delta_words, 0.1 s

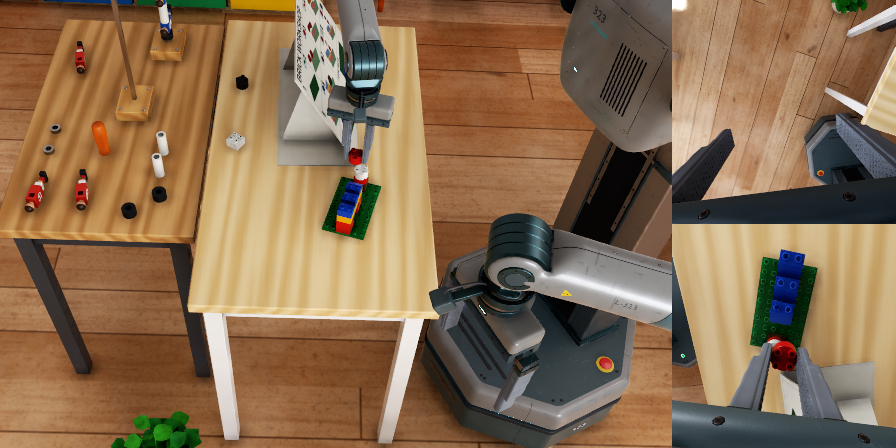R 99 1234 1155, -1 100 -1, -97 0 24, 30. L 239 961 515, 0 100 0, -44 0 90, 128. Base. Camera 1365, 4 79 61, 100 -5 0

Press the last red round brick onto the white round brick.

R right 18 down 24 away 18 cw 2 close 30 L right 0 tipaway 0 B500500500
